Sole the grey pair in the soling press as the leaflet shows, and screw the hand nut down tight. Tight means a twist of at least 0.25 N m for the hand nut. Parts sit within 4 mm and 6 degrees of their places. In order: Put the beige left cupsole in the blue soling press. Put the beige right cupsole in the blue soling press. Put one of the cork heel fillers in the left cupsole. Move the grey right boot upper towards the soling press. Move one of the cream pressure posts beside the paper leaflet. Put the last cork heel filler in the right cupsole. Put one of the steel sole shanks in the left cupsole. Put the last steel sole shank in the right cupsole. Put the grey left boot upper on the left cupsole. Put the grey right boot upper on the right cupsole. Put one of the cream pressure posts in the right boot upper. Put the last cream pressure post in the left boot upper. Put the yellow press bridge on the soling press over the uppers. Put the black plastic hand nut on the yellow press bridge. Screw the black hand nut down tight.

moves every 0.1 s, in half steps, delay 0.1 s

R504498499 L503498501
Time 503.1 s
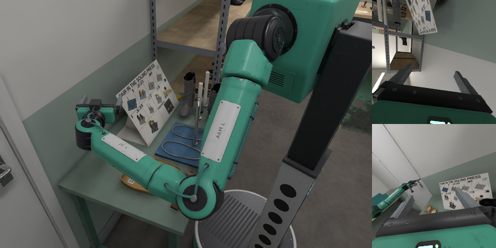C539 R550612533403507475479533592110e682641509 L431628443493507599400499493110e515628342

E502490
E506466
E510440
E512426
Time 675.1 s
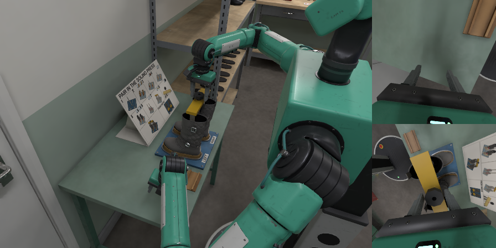C539 R521652485500600500409500541054e589605548 L483710399475595519591530471067e507668297

R502498499499396498500
R502500499500396500500
R502498499500398500500
R503498498500396500500e496494498
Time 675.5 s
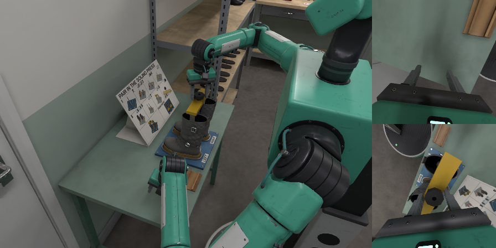C539 R521653486500600500406500465054e590604548 L483710399475595519591530471067e507668297

R502498496500396500500
R500498497500404500500
R502498499500440500500
R502498499500480500500
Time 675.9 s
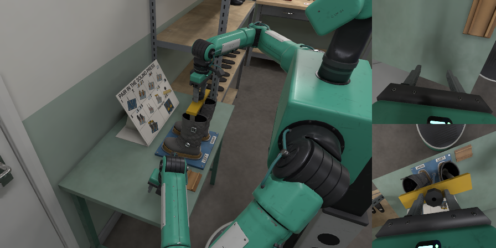C539 R521653485499600500457499410054e590604548 L483710399475595519591530471067e507668297

R502498499
R502498499500500500500
hold
R502498499500500500460
R502498499500500500460
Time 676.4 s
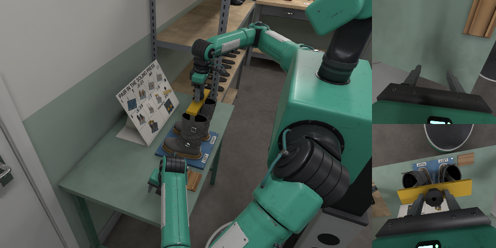C539 R521653485499600499465499406054e590604548 L483710399475595519591530471067e507668297

R502498499500500500460
R502498499500500500490
R502498499500508500490
R502498499500544500490
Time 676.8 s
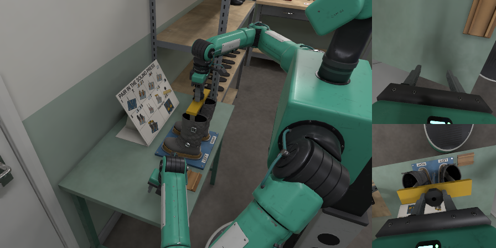C539 R521653485499600499466499406042e590604548 L483710399475595519591530471067e507668297

R502498499500582500500
R502498499500600500500e496500498
R502498499500604500500
R503498500500604500500
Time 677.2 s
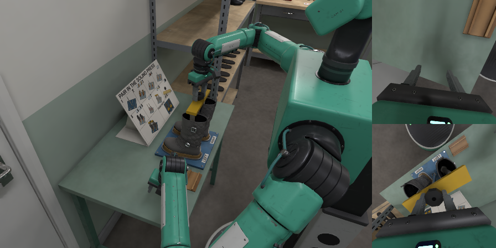C539 R521653485500600499424499435042e590604548 L483710399475595519591530471067e507668297

R503498500500604500500e500498500
R503498500500604500500
R503498500500604500500
R504498499502604499500
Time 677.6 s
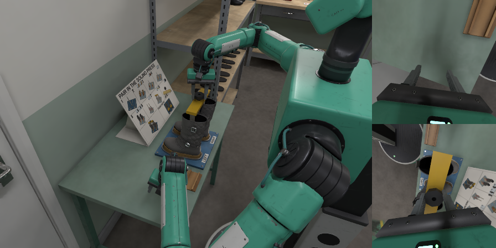C539 R521653485499600499400500508042e590604548 L483710399475595519591530471067e508667297

R504498499502604499500e498500501
R504498499502604499500
R504498499502604499500
R504498499502604499500e498500501
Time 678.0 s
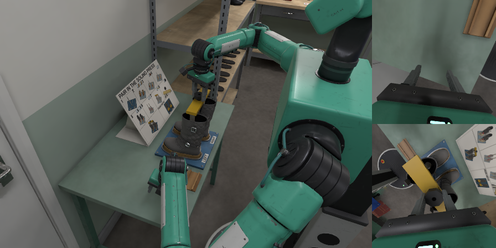C539 R521653485499600499435500576042e590604548 L483710399475595519591530471067e508668297

R504498499500602500500
R504498499500604500500
R504498499500604500500e496498498
R506498498500604500500
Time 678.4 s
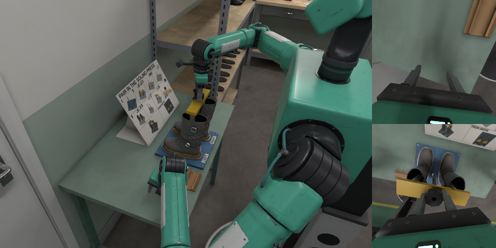C539 R521653485499600499508501600042e590605548 L483710399475595519591530471067e507668297

R506498498500604500500
R505498496500602500500
R505498496500602500500e497498500
R505498496500604500500
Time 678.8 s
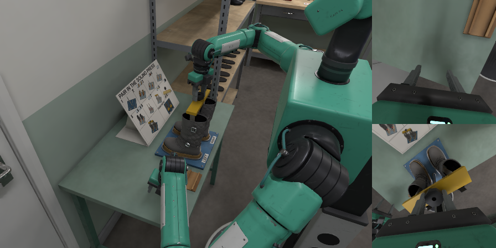C539 R521653486499600499576501565042e590605548 L483710399475595519591530471067e507668297

R505498496500604500500
R503498498500604500500
R503498498500596500500e497498500
R503498498500560500500
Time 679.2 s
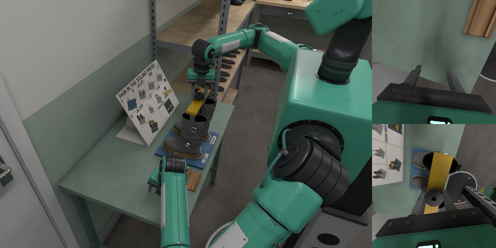C539 R521653486499600499600501492042e590605548 L483710399475595519591530471067e507668297

hold
hold
R503498498500500500500
R503498498500500500512
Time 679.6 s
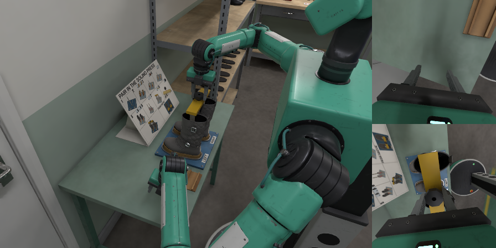C539 R521653486499600499594501466042e590605548 L483710399475595519591530471067e507668297

hold
hold
hold
R500500497500494500500
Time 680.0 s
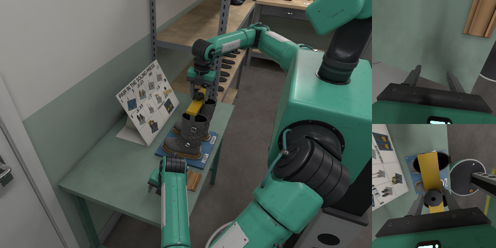C539 R521653485499600499594500466054e590605548 L483710399475595519591530471067e507668297

R500500497500456500500
R502498499500416500500
R502496499500400500500
R502498499500398500500
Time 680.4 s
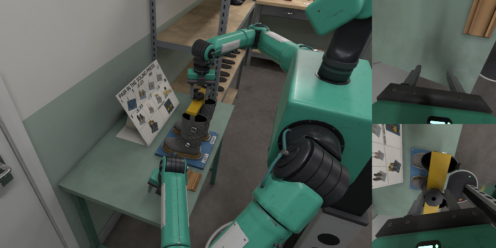C539 R521653485499600499600501507054e590605548 L483710399475595519591530471067e507668297

R502498499500398500500e497496500
R502498499500396500500
R502498499500396500500
R503498498500396500500
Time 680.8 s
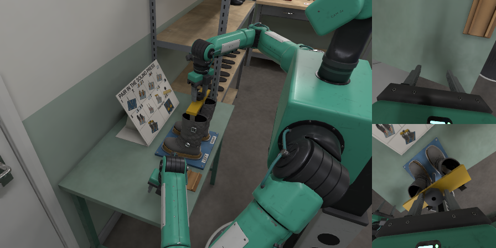C539 R521653485500600499565501576054e590605548 L483710399475595519591530471067e507668297

R503498498500396500500e497496500
R502498499500396500500
R502498499500396500500
R502498499500396500500
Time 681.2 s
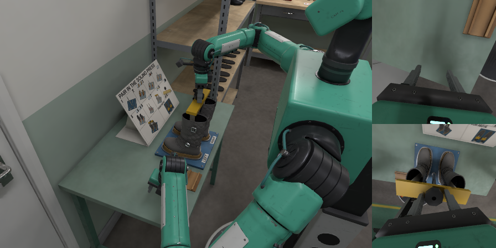C539 R521653485500600499493501600054e589604548 L483710399475595519591530471067e507668297

R502500499500398500500
R502500499500398500500e501498502
R502498499500396500500
R502496499500396500500
